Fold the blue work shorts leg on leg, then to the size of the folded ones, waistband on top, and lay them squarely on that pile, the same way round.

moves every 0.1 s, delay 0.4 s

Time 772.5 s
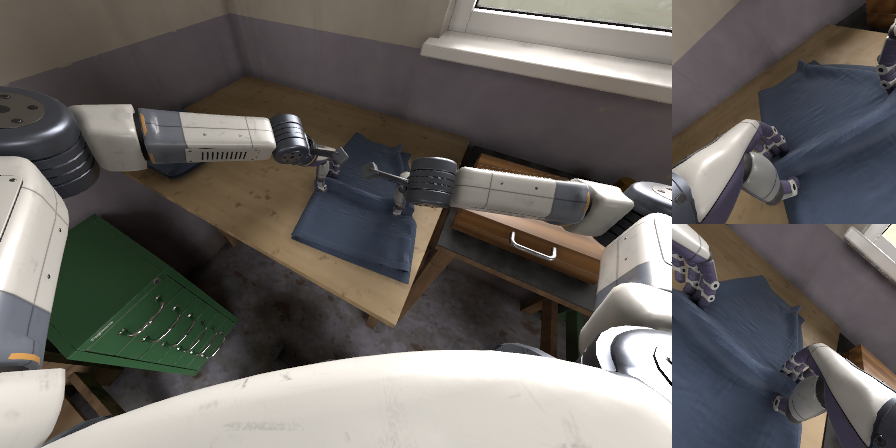C554 R538613345493600505530497595028t515528623i521571625m504571624r488571622l473574609e616569300 L494613368507600500458503409027t516469622i521430624m504425624r488426621l472424609e412540305 E491554

Lt499507503i500499501r500505500
R500505499t499492500 L499505500t499506502r500504500l501503500
Rt499499500i500497500m500499501r500497500l500498500 L499506500
R500504500t500512499i499495500m500498500r500496500l500496500 Lt499507502i500498501m500500501r499500500l500499500
Rt501526495i499488498m500494499 Lt499511502i500494501m500497501r500495500l500493500
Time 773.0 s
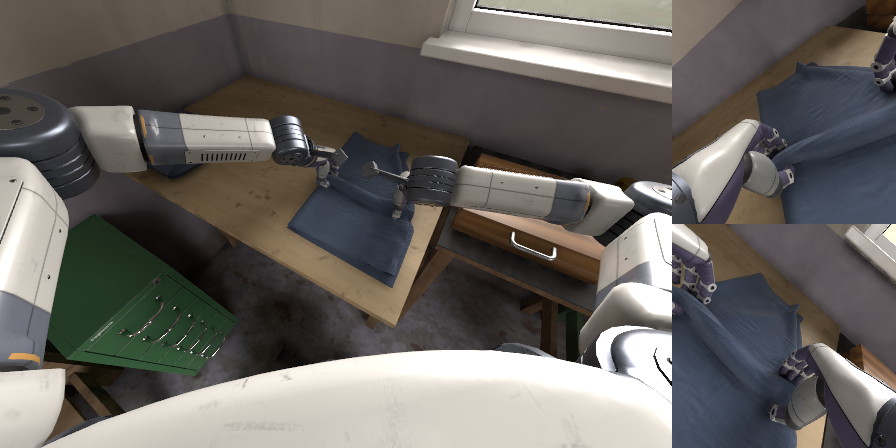C554 R538613345493600505531498595045t516517624i521578625m504576625r488577622l473578609e615569300 L494613368508600500458504409016t516464622i521435624m504430624r488433622l472432609e412541305 E491554

R500505500t503538488i499482496m500491497r500497500 Lt499514502i500492501m500495501r500491500l500490500
Rt502526491i500486497m500491498r500496500l500496500 L499506500t499514501
Rt501507498i500494499m500494500r500494500l500494500 Lt499513501i500494500m499496501r500493500
R500504500t499495503i500498500m500497501r500494500l500494500 L499506500t499512501m499497501
R500505500t499493504i500499501r500494499l500495500 L499505500t499511501m499497501
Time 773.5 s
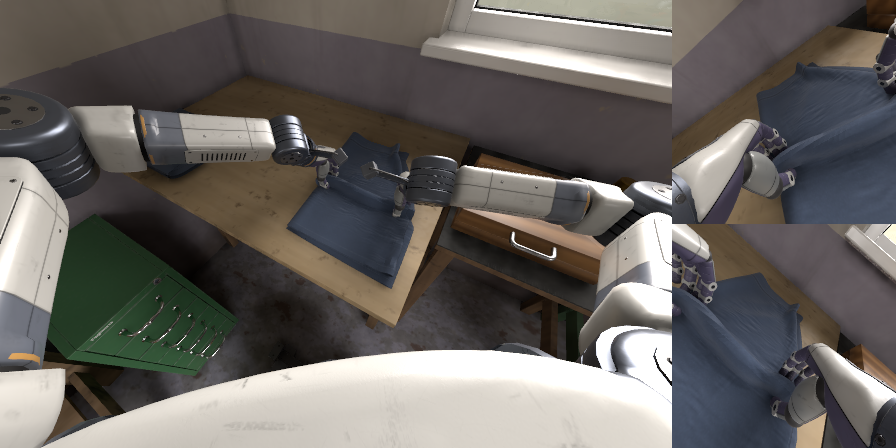C554 R538613345493600505531498595016t516538620i521567623m504571623r488573622l473574609e615569300 L494613368508600500458504409026t516470623i521430625m504429625r487430622l472428609e412541305 E491554

Rt499493503i500500501m500498501 Lt500510501i500498500m500497501
Rt499493502i500501501r500497500l500497500 Lr500499499
Rt499494502i500502501m500499501 Lt500501500i500503500m500501500r500503500l500502500
Rt499493502i500503501m500500501r500501500l500501500 Lt501490499i500505500m500503500r500507500l500504500
Rt499490502i500505501m500503501r500506500l500506500 Lt502477495i500511498m500506498
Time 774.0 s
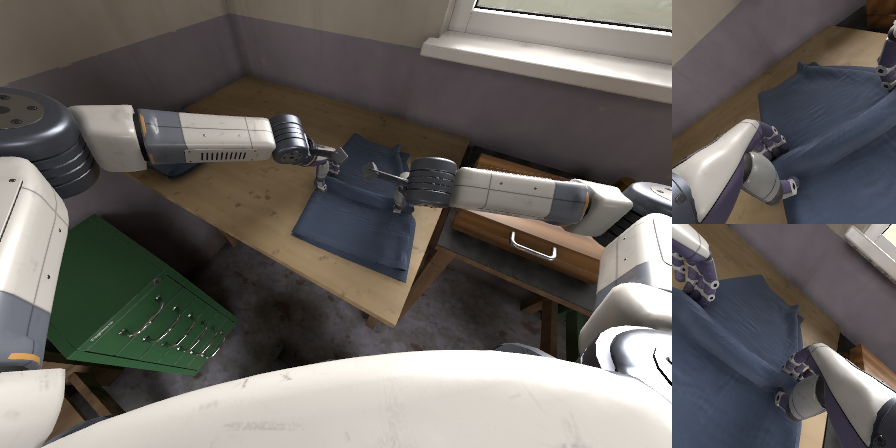C554 R538613345493600505531497595013t516538621i521564624m504567624r487565621l472567609e615569300 L494613368508600500458503409041t515481624i521424625m504426625r487424622l473424609e412541305 E491554

Rt499488502i500506501m500504501r500508500l500508500 Lt503467490i499515496m500509497l500503500
Rt500488502i500506501m500504501r500507500l500507500 Lt502476493i499512497m500508498r500504500l500504500
R500505500t500489502i500506501m500504502 Lt500493499i500505500m500505500r500505500l500505500
Rt500489501m500504501 L500504500t499503503i500501501m500503501r500505500l500505500
R500505499t499490501i501504500m500504501 Lt499505503r500505500l500504500
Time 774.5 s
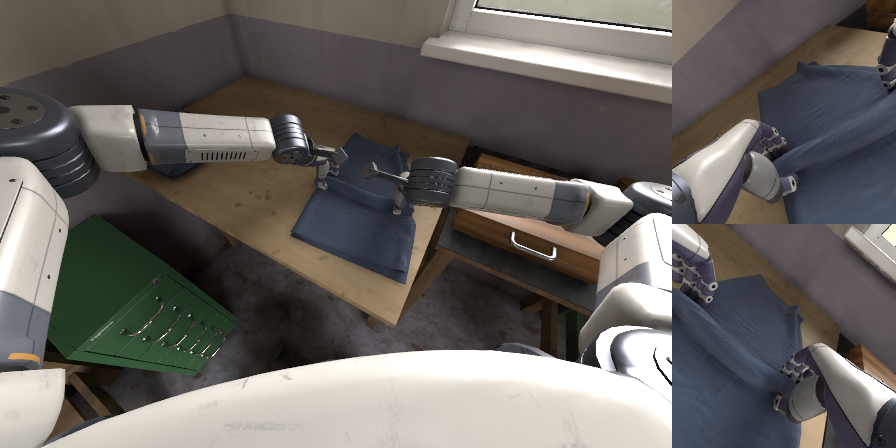C554 R538613345493600505531497595023t515530623i521567625m504568624r487569622l472570609e615569300 L494613368508600500458503409015t517463620i521435623m504431623r487430621l472428609e412541305 E491554

Rt499491501i501503500m500504501 L500505500t499505502r500505500l500504500
Rt499492501 L500506500t499505502i500500501m500502501l500503500
R501505500t499496501r500496500l500497500 Li500499501
Rt500509499i499495499m500498500r500495500l500495500 Lt499506502i500498501m500500501r500500499l500499500
Rt501521495i499489498m500495499 L499506500t499509502i501495501m500497501r500495500l500494500
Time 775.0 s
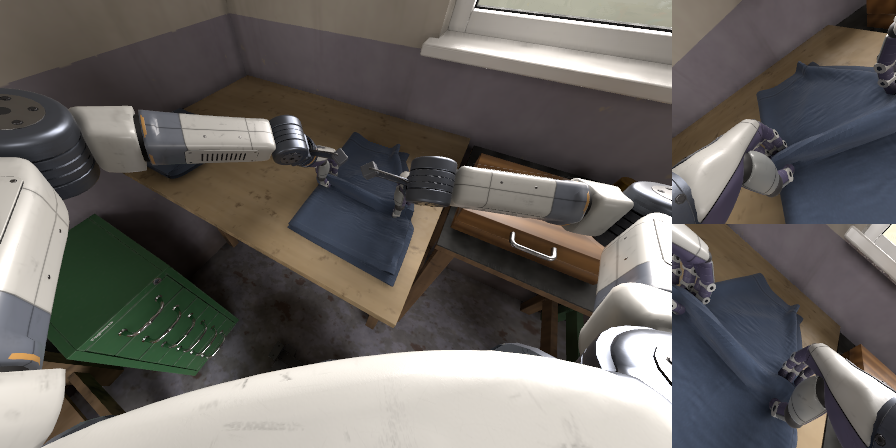C554 R538613345493600505531498595036t515522624i521573625m504572625r487572622l472574609e615569300 L494613368508600500458504409013t516463622i520437624m504435624r487437622l472435609e412541305 E491554

R500505500t502530491i499485497m500492498 Lt499511502i501494501m500495501r500492500l500492500
Rt502522493r500497500l500497500 Lt499511502
Rt500507498i500495499r500496500l500496500 L499506500t499511501i500495500m500496501r500495500
R500504500t499498502i500497500m500497501r500495500l500496500 Lt500511501i500496500m500496501r500497500
Rt499496502i500499500l500497500 L499505500t500511501i500496500r500497500
R500505500t499495502i500500501r500497500l500497500 Lt500510501
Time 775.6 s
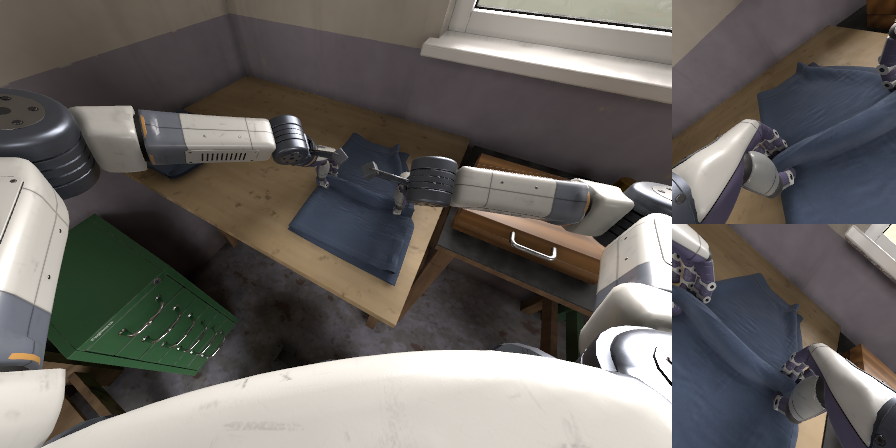C554 R538613345493600505531498595008t517542620i521563624m504567623r487567622l472569609e615569300 L494613368508600500459504409020t515469623i521433625m504433625r487432622l472430609e412541305 E491554

Rt499495502r500497500l500497500 Lr501500500
Rt499495502r500498500 Lt500501501i500502500m500501500r500504500l500502500
Rt499495502i500502501m500500501r500501500l500501500 Lt500490498i500505499m500502499r500506500l500504500
Rt499492502i500504501m500501501r500505500l500505500 Lt502476493i499512497m500506498
R500505499t499491502i500505501m500502501r500507500l500507500 Lt503466487i499517495m500509497r500503500
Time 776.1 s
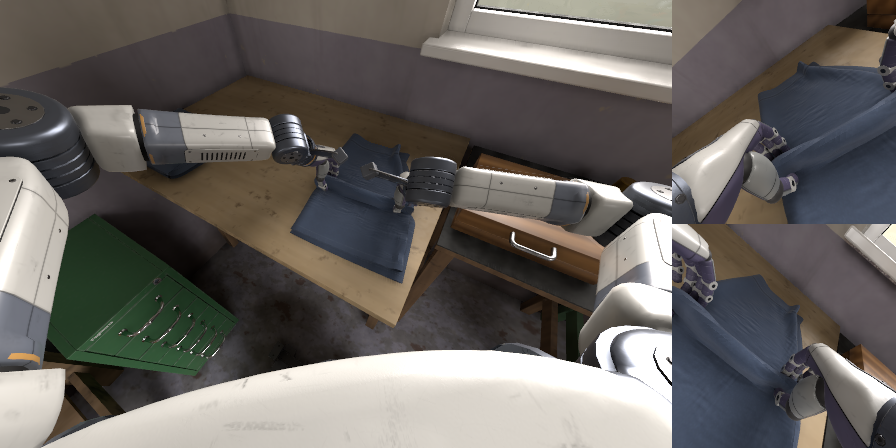C554 R538613345493600505531497595011t516538622i521562624m504565624r487562622l472564609e615569300 L494613368508600500459503409032t515477624i521429625m504430625r487428621l472428609e412541305 E491554

Rt499490502 Lt502476491i500512496m500507498r500503500l500502500
Rt500490501i501505500m500502501 L500504500t501489497i500508499m500505500r500503500l500503500
Rt500490501 L500505500t500496500i500505499r500504500l501503500
R500505500t499491501i501504500m499502501 Lt500500501i500504500m500503501r500504500l501504500
Rt499496501i500502501r500497500l500497500 Lt500501501r500504500
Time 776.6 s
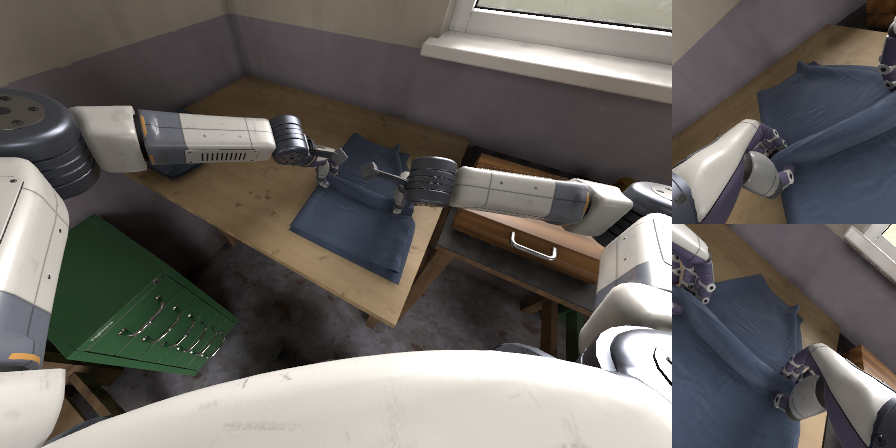C554 R538613345493600505531497595017t515533624i520564625m504566625r487566622l472568609e615569300 L494613368508600500458503409006t516458619i520437623m504435623r488434621l472432609e412541305 E491554

Rt500506499i500497500m500499500r500495500l501495500 Lt499503501i500502500m500501500r500501500l500501500
Rt501516496i499491498m500497499 Lt499507503i500499501m500499501r500498500l500497500
Rt502524492i499487496m501494498 Lt499510503i500497501m500498501r500496500l500495500
Rt502522491i499488496m500494498r500499500l500499500 Lt499506502i500498501r500501500l500501500
Rt502518493i500490497m500494499r500498500l500499500 Lt500499500i500501500m500500501r500504500l500505500
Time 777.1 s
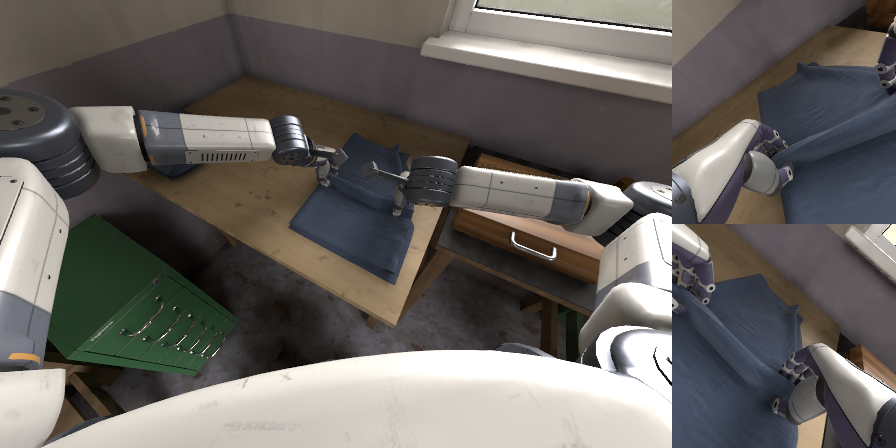C554 R538613345493600505531498595025t515528624i521568625m504566625r487566622l472568609e615569300 L494613368508600501458504409008t516461621i521438624m504437624r487438622l473437609e412541305 E491554

Rt502515494 Lt500494499i500504499m500501500r500505500
R501505500t502514494r500498500l500498500
Rt502515494i499489497m500493499r500497500l500497500 Lt500493498i500504499m500502500
Lt501487495i500508497m500504499
Rt502520491i499487496m500492498 Lt502482493i500511497m500505499r500502500
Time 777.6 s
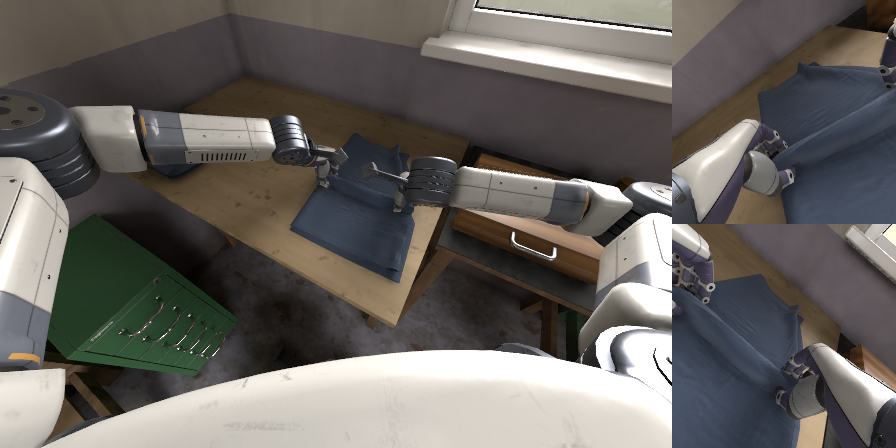C554 R538613345493600505531497595006t516542621i521562624m504564624r487562622l473564609e615569300 L494613368508600500459504409012t516465623i521438625m504437624r487439622l473438609e412541305 E491554

Rt503525487i500484494m501490497r500497499l500499500 Lt503473487i499516494m500508497
Rt503526487i500483494l500499500 Lt504472485i499517493l500501500
R500505499t504527485i499482493 Lt504471485i499518493m501509497r500502499
Rm500490496l500499500 Lt504471485i499519493r500503499l500501500
Rt503528485i499481493m500489496l500499500 Ll500501500
Lt504470484i499520492m500510496r500503500l500502500
Rr501498500l500499500 L499505500r500504500
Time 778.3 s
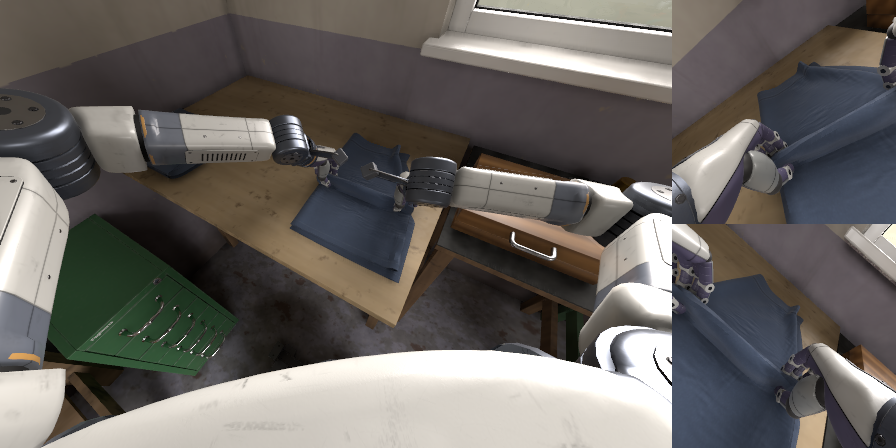C554 R538613345494600505530497595005t516542621i521561625m505562624r487559622l473560609e615569300 L494613368508600501458504409005t516460622i521440625m504439624r487440622l473440609e412541305 E491554

Rm500488496r501497500l500499500
Ri498480492
Lt504469483m501510496r501507497
Ll500501500
hold
Rt504529484 L500506500499500500500
R501505499l500499500
hold
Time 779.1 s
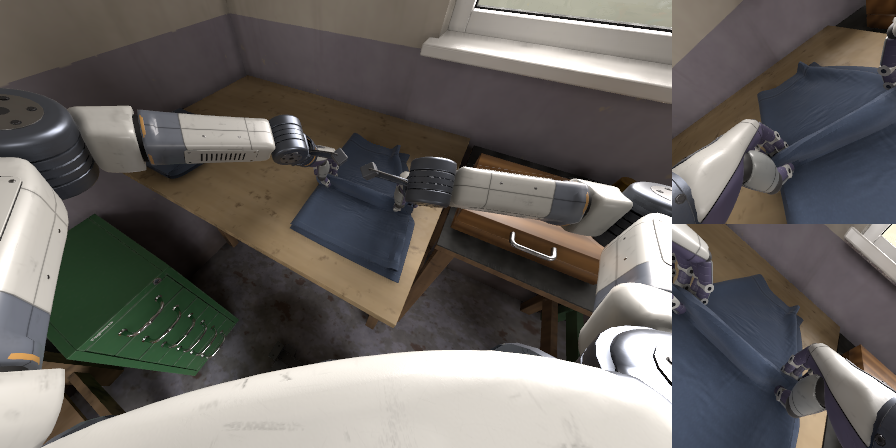C554 R538613345494600505530497595004t516542622i521561625m504562625r488557622l473558609e615569300 L494613368508600500458504409005t516460622i522440625m504440624r487444622l472443609e411541305 E491554

hold
L500505500
R500501500e500498500 L500502500e501498501
R500494500e500491500 L500495500i498521491e501492501
R501486500e500483500 L500486500m500510496e501484500
R501477499i499479492e500479500 L500477500e500479500
R500473499m501489495r500498500e500478501 L500473500e500477500
R500480499e499481500 L500479500e500481500
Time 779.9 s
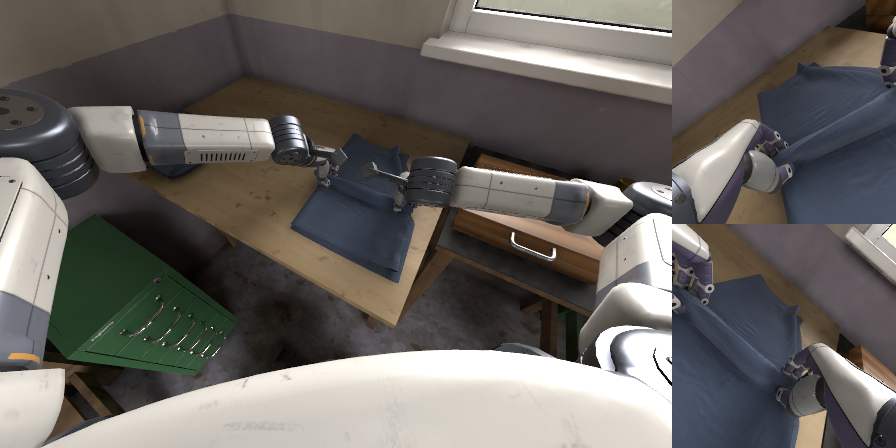C554 R538613345493600505530498595004t516542622i521562625m504561625r488557622l473557609e615569299 L494614367508600500458503409004t517460622i522440625m504440624r488445621l472443609e411541304 E491554

R500482500m501489496e499481500 L500481501t504468483e500481500
R500481501e500480500 L500480501e500480500
R500481500t504529484e500480500 L500480500l500501500e500480500
R500482499m500489495l500499500e500481500 L499482499i498522491m501510496e500481500
R500482500e500481500 L499482500e500482500
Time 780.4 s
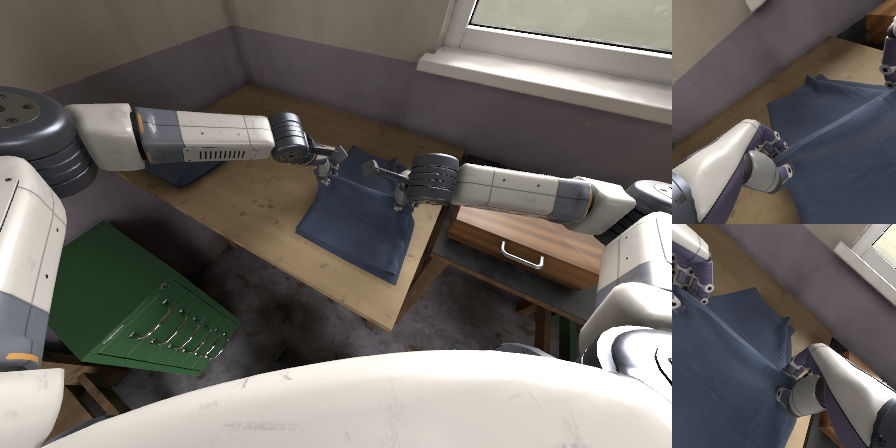C554 R538612344493600504530498595004t516542622i519562625m504560625r488556622l473557609e615569299 L494612367508600499458503409004t517459622i521440625m504441624r488446621l472443609e411540304 E491554

R500481500i501478491e500481500 L500482501e500481500
R501480500e500480500 L499480501e500480500
R501481500e500481500 L499481500e500481500
R501486499e500484499 L499485500e500484500
R500492499r500498499e500488499 Le501489501
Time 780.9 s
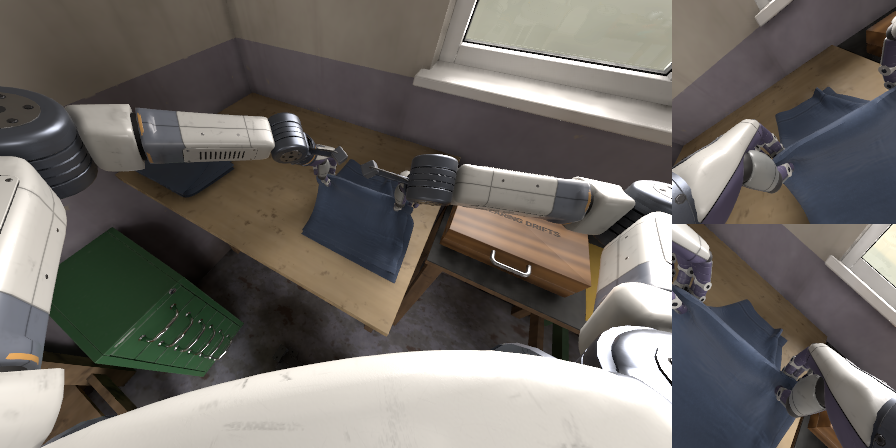C554 R538612344493600504530498595004t516542622i519562625m504560625r488556622l472557609e615570300 L494612367508600500458503409003t516459622i516440625m504442624r488446621l472444609e411541304 E491554

hold
hold
L499500500
R501499500
hold
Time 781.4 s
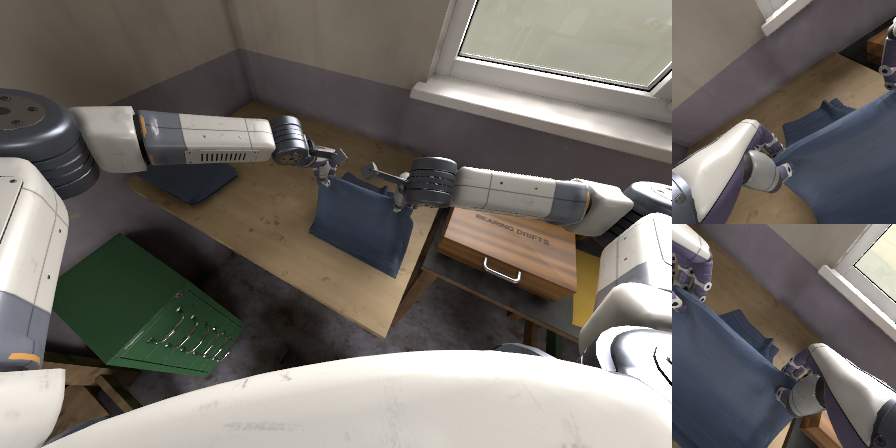C554 R538614344493600504530498595004t516542622i520561625m504560625r488555622l472556609e615569299 L494614367508600500458503409003t516459622i516440625m504442624r488446621l472444609e412541305 E491554

hold
hold
R500495500 L500495501
R500491500 L500491500
R500488499 L499488500
R500488499 L499487500
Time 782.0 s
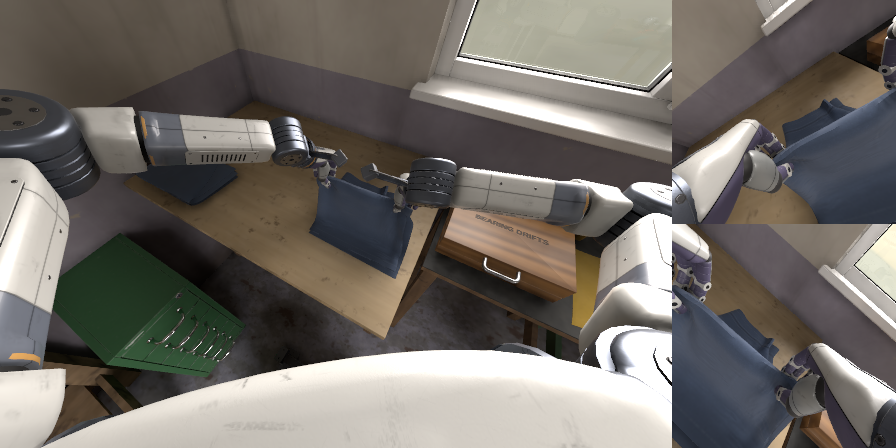C554 R538614344493600504530498595004t516542622i520561625m504560625r487555622l472556609e615569299 L494614367508600500458503409003t516459622i516440625m504442624r488446621l472444609e411541305 E491554

R500486500m500488495 L500485501
R500486500 L500485500
R501485500500500499500 L500485500500499500500
R500485500 L499484500
R500484500t504530483 L499483500
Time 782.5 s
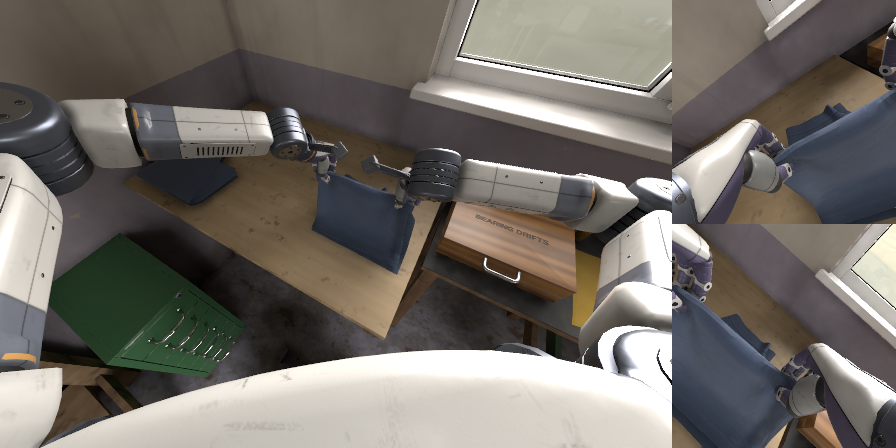C554 R538608344493600504530498595004t516542622i520561625m504560625r487555622l472556609e615567300 L494608367508600500458503409003t516459622i516440625m504442624r488446621l472444609e411538304 E491554

R500484500 L500484500
R500483500 L500484501
R500483500500500500500 L500483501500499500500e501488498
R500484500 L500482501
R500484500 L500483500
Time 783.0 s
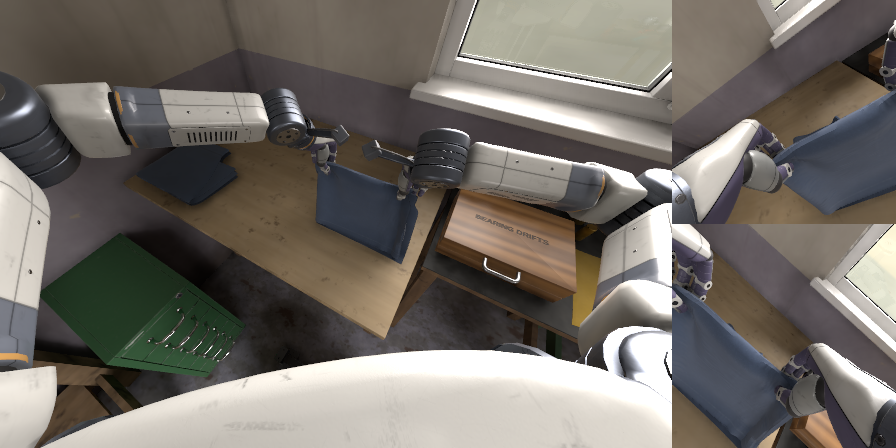C554 R538600344494600504530498595003t516542622i520562625m503560625r487555622l472556609e615565302 L494600367508600500459503409003t516459622i516440625m504442624r488446621l472444609e410534303 E491554

R500484500500499500500 L499484500
R499483501 L499483501501499500500
R499484501 L500483501
R499484500 L500484501
R500484500500500499500 L500485501
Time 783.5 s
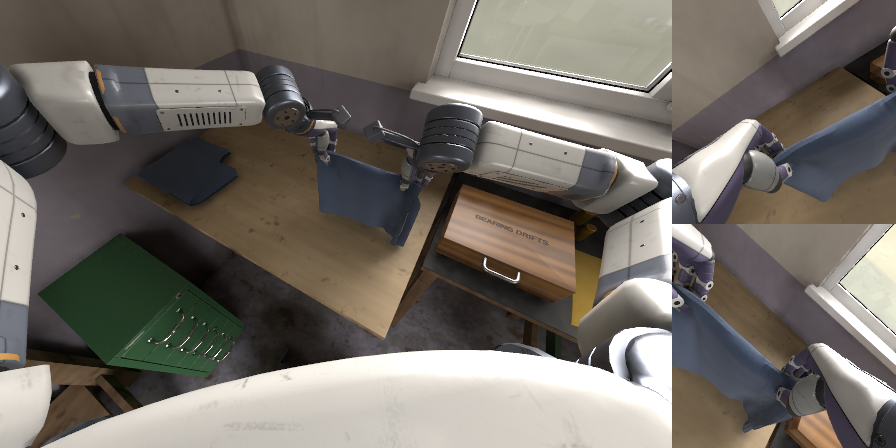C554 R538592345494600505529497596003t516542622i520561625m503560625r487555622l472556609e614562303 L494592367508600500460503409003t516459622i516440625m504442624r488446621l472444609e410530302 E491554

R499485501 L500485501500499500500
R499486501 L500485501
R499485501501500500500e499490503 L500485501e503490498
R498485501501499500500e499485502 L499485501501498500500
R497485502502498499500e499482502 L497485502502497500500
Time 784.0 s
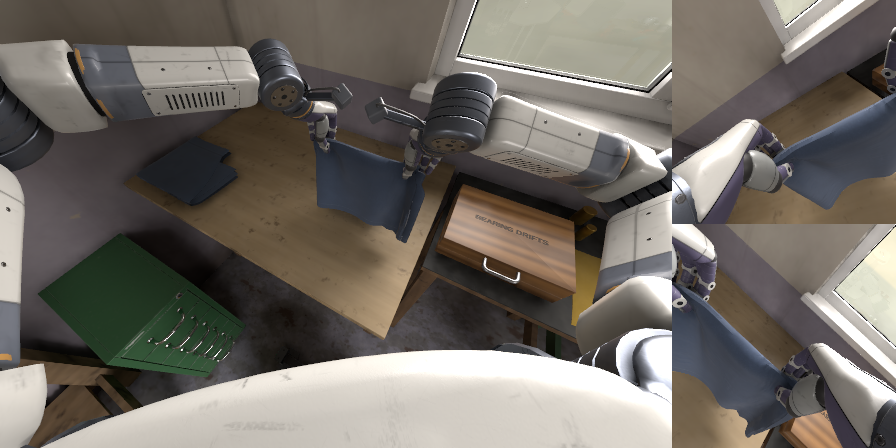C554 R537584345495600505529497596003t516542622i520561625m503560625r487555622l472556609e612559305 L494584368508600501461504408003t516459622i516440625m504442624r488446621l472444609e410527301 E491554

R494486504502498499500e495486505 L495485504502497500500
R491487506502498500500 L492487506502497500500
R490490507502498500500 L491490508502497500500
R491491508502498499500 L490491509503497500500
R490494507502497499500 L490494508503496500500
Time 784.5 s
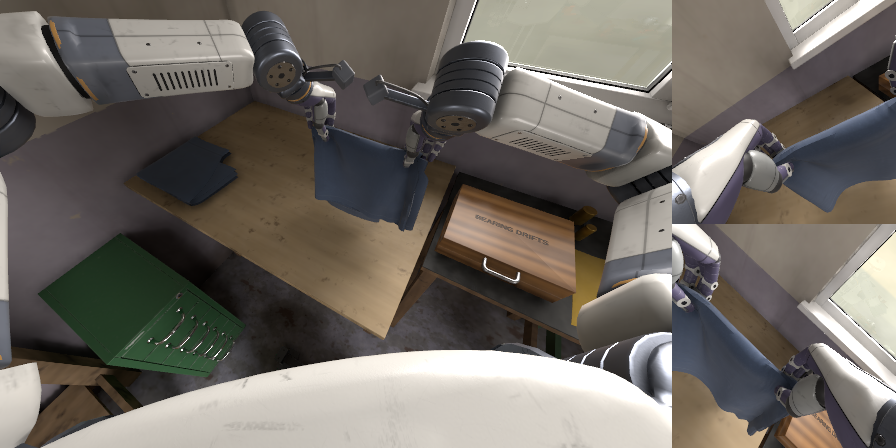C554 R536576347495600507527494596003t516542622i520562625m503560625r487555622l472556609e611552307 L493576369508600503464506407003t516459622i516440625m504442624r488447621l472444609e410522300 E491554

R489496507503497499500 L490496507503496500500
R489498507503497499500 L489498507503496500500
R488499508502497499500 L488498508503496500500
R487498508502497500500 L487498509502495500500
R487498508503497500500 L487498509502495500500
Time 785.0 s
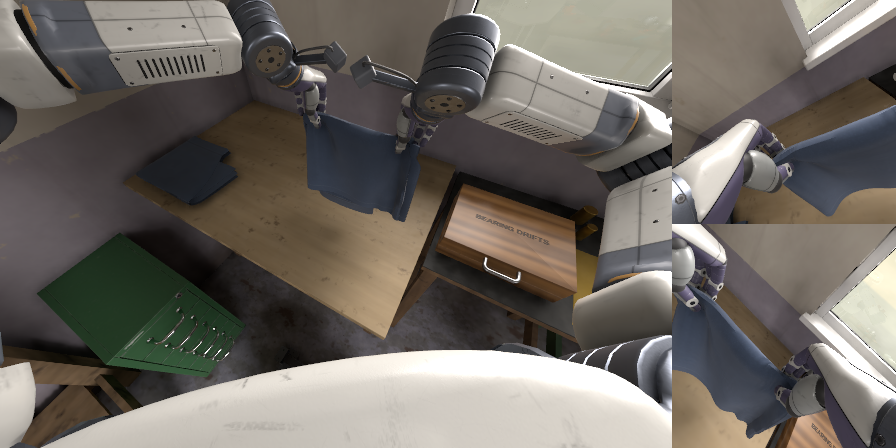C554 R530572351496599511522490597003t516542622i520562625m503560625r488555622l472556609e606550310 L488572374508599508470510405003t516459622i516440625m504442624r488447621l472444609e409521298 E491554

R487499509503497499500 L487499509503496500500
R486499509502497499500t503530484 L486499509503497500500
R486499509502497499500 L486499509502496500500e496499498
R486499508502497500500 L486499509502496499500e496498498
R486499508502497500500i500477491l500499500 L487499509502497499500
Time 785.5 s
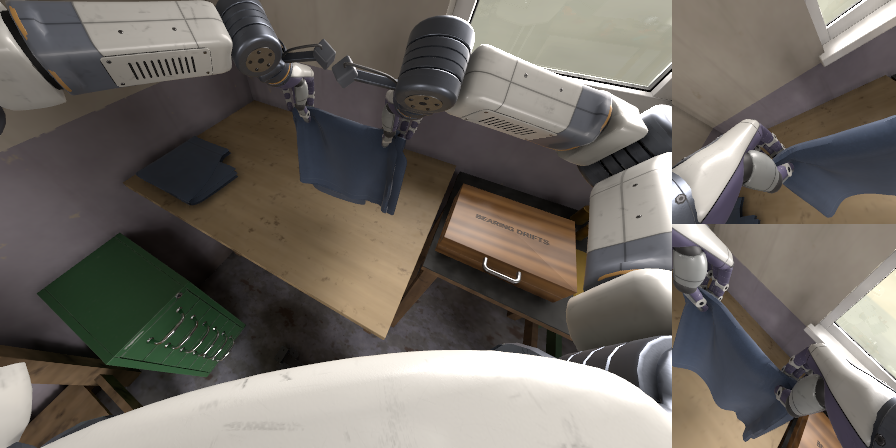C554 R524571355497599515517486598003t517543622i520562625m503560625r488555622l472556609e601550314 L481571378507599513477515404003t516459622i516440625m504442624r488447621l472444609e406521297 E491554

R487499508502497500500t503530483 L486499508502497500500
R487500508502498499500 L487499508502497500500
R488500507502498499500 L487499508502497500500
R488500507502498500500r500499500 L488500507502497500500
R490499506 L490500506
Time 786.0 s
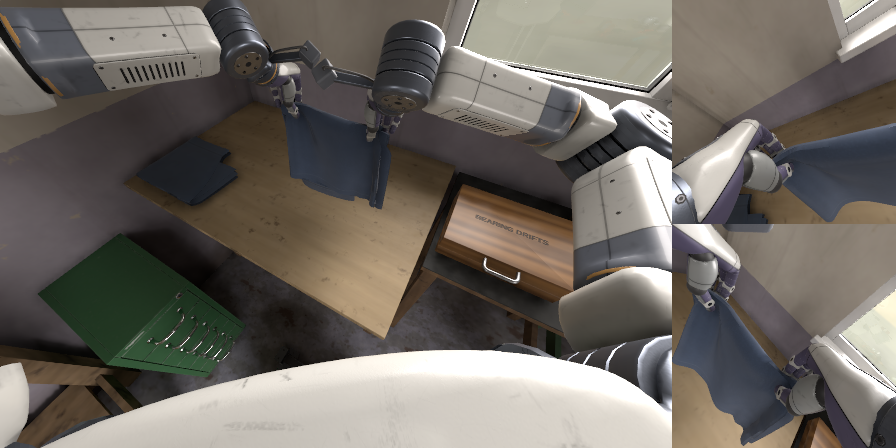C554 R516571360497598518511482598003t516543622i518563626m503560625r488555622l472556609e596550318 L474571383507598517483518403003t516459622i516440625m504441624r488446621l472444609e404522296 E491554

R495499503501499500500 L494499504501498500500
hold
hold
hold
hold
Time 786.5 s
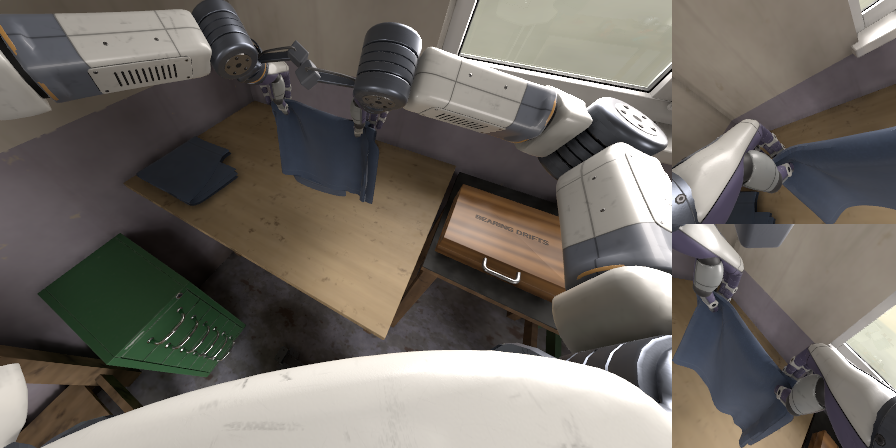C554 R511572363497598521508480598003t516543622i518563626m503560625r487554622l472555609e591550320 L469571387506598520487521403003t516459622i516440625m504441625r488446621l472444609e402523295 E491554

hold
R500500500 B502503500
B509511500
B518523500
B527534500
